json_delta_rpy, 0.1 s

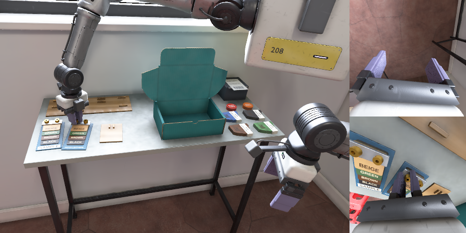R 210 -710 838, 0 0 -100, -91 41 0, 14. L 442 -36 963, 2 -16 -99, -100 -9 0, 94. Base. Camera 900 -199 1395, -82 -16 -54, -25 97 8

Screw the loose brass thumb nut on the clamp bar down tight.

{"right": {"rotation": {"roll": 0.0, "pitch": 0.0, "yaw": -12.2}, "grip": 0.00}}
